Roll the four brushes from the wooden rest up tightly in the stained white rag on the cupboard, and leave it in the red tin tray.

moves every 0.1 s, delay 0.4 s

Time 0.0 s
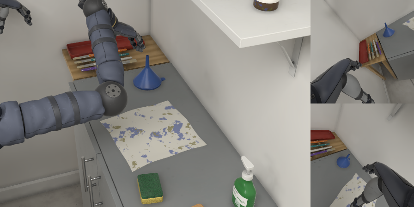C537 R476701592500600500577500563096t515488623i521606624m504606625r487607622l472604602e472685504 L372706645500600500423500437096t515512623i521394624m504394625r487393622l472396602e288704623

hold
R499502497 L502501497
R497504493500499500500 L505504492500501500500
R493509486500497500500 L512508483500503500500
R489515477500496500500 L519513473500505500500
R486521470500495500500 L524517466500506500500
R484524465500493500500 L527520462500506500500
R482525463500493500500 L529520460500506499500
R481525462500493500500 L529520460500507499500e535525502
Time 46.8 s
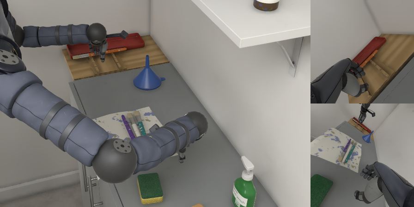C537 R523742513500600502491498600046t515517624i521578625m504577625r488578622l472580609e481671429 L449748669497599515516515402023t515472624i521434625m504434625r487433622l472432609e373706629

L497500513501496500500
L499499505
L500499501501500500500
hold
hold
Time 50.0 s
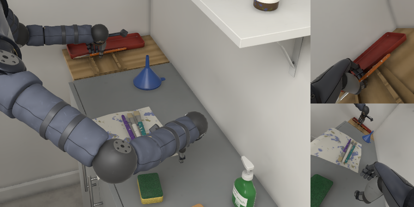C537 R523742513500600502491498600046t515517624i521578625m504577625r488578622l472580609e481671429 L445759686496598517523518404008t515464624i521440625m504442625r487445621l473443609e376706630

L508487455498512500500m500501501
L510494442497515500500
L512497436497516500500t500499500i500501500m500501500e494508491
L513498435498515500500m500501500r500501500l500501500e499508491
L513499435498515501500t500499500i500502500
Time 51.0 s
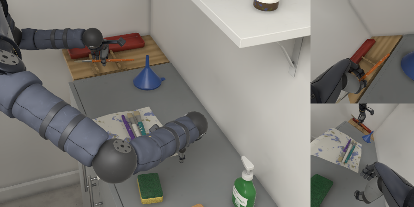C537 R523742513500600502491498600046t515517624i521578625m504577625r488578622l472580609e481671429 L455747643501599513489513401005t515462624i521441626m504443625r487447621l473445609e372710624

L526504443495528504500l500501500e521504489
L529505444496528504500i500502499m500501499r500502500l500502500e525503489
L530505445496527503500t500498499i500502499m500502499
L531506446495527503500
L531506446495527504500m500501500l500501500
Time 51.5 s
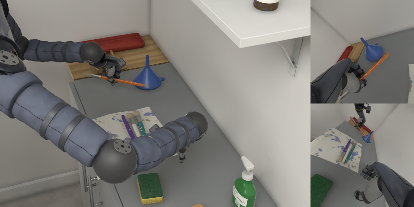C537 R523742513500600502491498600046t515517624i521578625m504577625r488578622l472580609e481671429 L468748610501600506451506413002t516461624i521443626m504445625r487448621l473446609e383714617

L530506448495526504500
L528505451496525503500e531495486
L524505458496521502500e527494488
L519504467497517502500
L513503478498511501500
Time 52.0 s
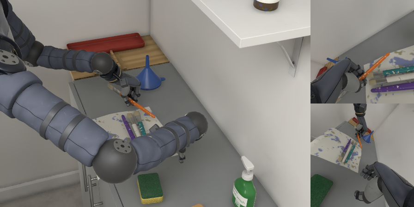C537 R523742513500600502491498600046t515517624i521578625m504577625r488578622l472580609e481671429 L485751581495600499415495448000t516459623i521444625m504447625r487450621l472448609e399715609

L508501488498506501500
L503500495499503500500
hold
hold
hold
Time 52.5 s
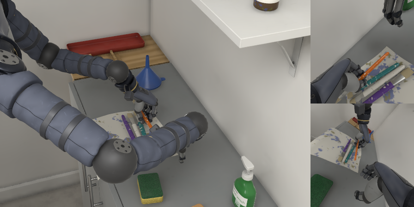C537 R523742513500600502491498600046t515517624i521578625m504577625r488578622l472580609e481671429 L496753562490599497403490478000t516459623i521444625m504447625r487450621l472448609e410713604

L500505500
L500510500
L500513500
L500514500
L500512500
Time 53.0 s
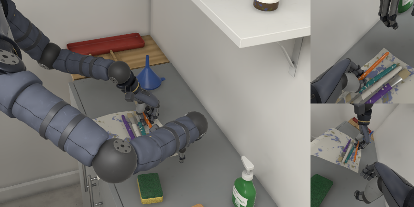C537 R523742513500600502491498600046t515517624i521578625m504577625r488578622l472580609e481671429 L496753562490599497403490480000t516459623i521444625m504447625r487450621l472448609e410713604

L499509500
hold
L499503500
hold
hold
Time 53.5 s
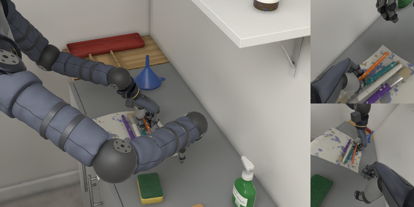C537 R523742513500600502491498600046t515517624i521578625m504577625r488578622l472580609e481671429 L496759562490599497403490480000t516459623i521444625m504447625r487450621l472448609e409714603

hold
hold
hold
Lt500501500m500499500r500499500l500499500
Lt500505501i500497501m500495501r500494501l499494500
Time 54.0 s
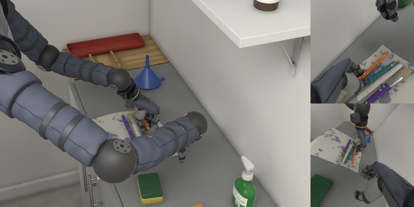C537 R523742513500600502491498600046t515517624i521578625m504577625r488578622l472580609e481671429 L496759561491599496403490480000t515459623i521445625m504447625r487450621l472448609e409714603

Lt500509501i500493500m500491500r500489500l500489500
Lt500510501i500493500m500491500r501492500l500489500
Lt500510501m500494500r501492500
Lt500507501r500495500l500495500
hold
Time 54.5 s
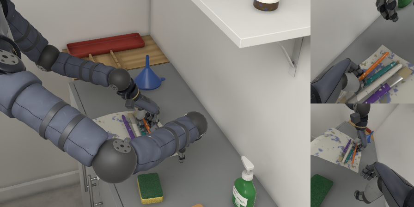C537 R523742513500600502491498600046t515517624i521578625m504577625r488578622l472580609e481671429 L496759561490599496403490480002t515461623i521443625m504444625r487446622l472445609e409714603

Lt500503500
hold
L500499500t500501500
Lt500499500
Lt500498500
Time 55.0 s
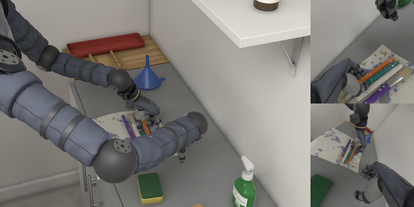C537 R523742513500600502491498600046t515517624i521578625m504577625r488578622l472580609e481671429 L496760562490599496403490480020t515472625i521437625m504437625r487436621l472434609e409714603

Lt500497500
hold
hold
hold
Lt500499500
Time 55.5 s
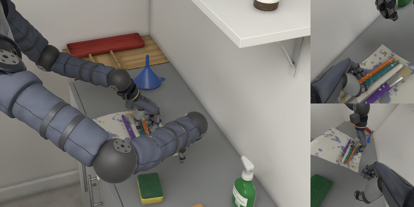C537 R523742513500600502491498600046t515517624i521578625m504577625r488578622l472580609e481671429 L496760561490599497403490480020t515472624i521437625m504437625r487436621l472434609e409714603

hold
R500500501t500502500i500499500r500497500l500497500 L500497500t500508500i500491500m500491500r500491500l500491500
R500501502t500509499i500495500m500498500 L500491500t500513499i500489500m500489500r500490500l500489500
R499503505t500503500i500498500m500500501 L500485503500501500500t500511499r500491500
R498505508500499500500t501510499i500495500m500497500 L500480507500502500500t500505500
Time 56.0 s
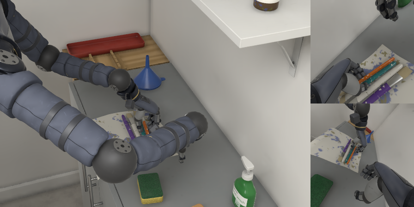C537 R523742513500600502491498600046t515517624i521578625m504577625r488578622l472580609e481671429 L496760561490599496403490480018t515470625i521437625m504437625r487436621l472434609e409714603

R497506512499498500500t500497500i501500500m500498500 L500482513499509499500
R496507515499498500500i500501500 L500491517499521498500
R496509519500498500500i500501500 L500499522499529498500t500499500
R495511521500498500500e506505516 L499502526499531497500e493480539
R495511522500498500500 L500502529498532497500e495478537
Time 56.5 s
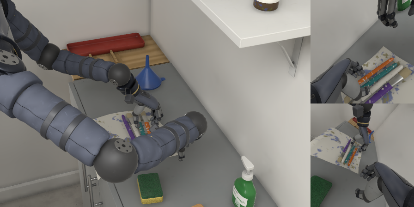C537 R522743515500600502490498600035t516524624i521573625m504575625r488575622l472577609e482673432 L496753563491599497402490483041t515482624i521426625m504426625r487426621l472423609e409712607

R496510522500498500500 L500503529498532498500e497478531
R495511521500497500500 L500503529499532497500
R495510519 L500503529499532497500
R496508516501498500500 L500502528498531497500
R497506513 L500502526498529497500
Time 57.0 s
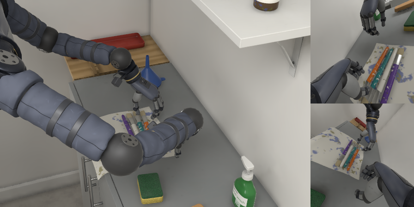C537 R519749526500600501486499599040t515519624i521574625m504574625r488575622l472577609e485676441 L496752576494600499407495536040t515481624i521426625m504426625r487425622l472423609e406702625

R498505510500499500500 L500501521499523497500
R499504506 L500501513499516498500
R499502503 L500500507500509499500
hold
hold
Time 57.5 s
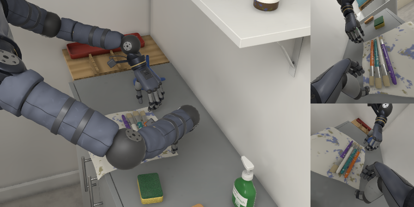C537 R517753535500600502483498599040t515519624i521574625m504574625r488575622l472577609e486679448 L496754591500600499440500580040t515481624i521426625m504426625r487425621l472423609e408695631

hold
hold
R500504500 L500504500
R500508500 L501509500
R500511500 L501512500
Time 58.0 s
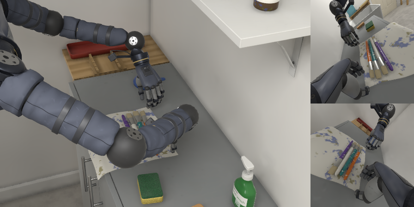C537 R517754536500600501483499598040t515519624i521574625m504574625r488575622l472577609e486680449 L496754594501600499449501586040t515481624i521426625m504426625r487425622l472423609e409694631

R500512500 L501513500500501500500
R500512500 L501512500
R500510500 L500510500
R500508500 L500508500
R500507500 L500506500
L500505500
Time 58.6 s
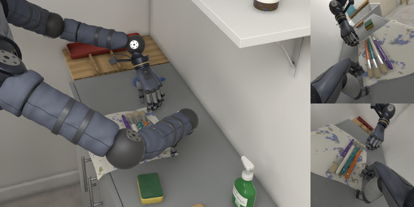C537 R517759536500600501482499598040t515519624i521574625m504574625r488575622l472577609e485683451 L496759594501600499450501587040t515481624i521426625m504426625r487425622l472423609e410696628

Ri500501500
Rt500501501m500501501
Li501499501
Rt500504500i500496500m500497500r500495500l500497500 Lt500495500i500503500m500503500r500504500l500504500
R499505500t500506500m500495500l500496500 L500505500i500504500m500504500r500505500l500505500
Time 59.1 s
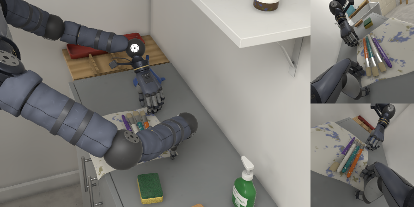C537 R517761536500600502483498598040t515519624i521574625m504574625r488575622l472577609e484684452 L496761594501600499450501587040t515482624i521426625m504426625r487425621l472423609e411697627

R499505502i500495500m500495500r500495500l500496500 L500505499t500495500i500505500m500504500r500505500
R499505503i500495500m500495500r500495500l500496500 L501505497t500494500m500504500r500505500l501505500
R498505504t500507500i500495500m500495500r500495500l500495500 L501506497i500505500m500504500r500505500l501505500
R498505504i500495500m500495500r500495500l500495500 L501506497t500494500i500505500m500504500r500505500l500505500
R498506504t501508499i500495500m500495500r500495500l500495500 L501506497t500493499i500505500m500504500r500505500l500505500
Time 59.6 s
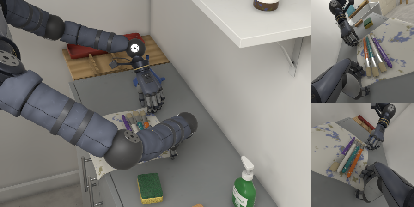C537 R517761537500600501483499599036t515519625i521570625m504571625r488570622l472574609e484684452 L496761594501600499450501586037t515481625i521429625m504430625r487430621l472427609e411697627

R499506503t501509499i500495500m500495500r500495500l500494500e501500503 L501506497i500505500m500504500r500505500l500505500
R499506503t501509499i500495500m500495500r500495500l500494500 L501506497t500492499i500505500m500504500r500505500l500505500
R498505504i500495500m500495500r500494500l500494500 L500505497t500495500i500504500m500504500r500505500l500505500
R498505503t501508500i500495500m500495500r500494500l500494500 L500505497t500496500i500504500m500504500r500505500l500505500
R498505503i500495500m500495500r500494500l500494500 L500505497t500495500i500504500m500504500r500505500l500506500
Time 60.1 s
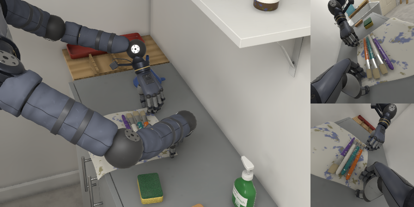C537 R516761538500600501483499598027t514522625i521563625m504564626r488562622l472566610e485683453 L497761592501600499450501587026t515477624i521436625m504436625r487438622l472435609e412697626

R498505503t501508500i500495500m500495500r500494500l501494500 L500505497t501494500i500504500m500504500r500505500l500506500
R498506504t501510499i500494500m500494500r500494500l501494500 L501505497t501493500i501504500m500504500r500505500l500506500
Rt501511499i500494500m500494500r500494500l500494500 L501506497t501492499i501505500m500504500r500505500l500506500
R499506503t501512499i500494499m500494500l500494500 Lt501491499i500505500m500504500r500506500l500506500
Rt501510499i500495499m500494500 Lt501491499i500505500m500504500
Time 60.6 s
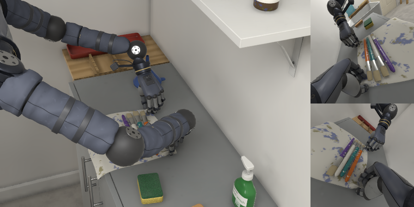C537 R516761540500600501483499598014t514526626i521555626m504556626r488553622l472556610e485683454 L497761590501600499450501587016t514473625i520442625m504442625r487445622l472444609e412697626

Rt501510499 Lt501493500i500505500m500504501
R499506500t500511499i500498499 Lt500494500i500505499m500504500
Rt501512497i499496499m500497498 Lt500494500m500505500
Rt502524491i498489495m501493496 L499506502t500492500m500505500
Rt504534484i498483492m501490494 Lt501491497i499505498m500502499
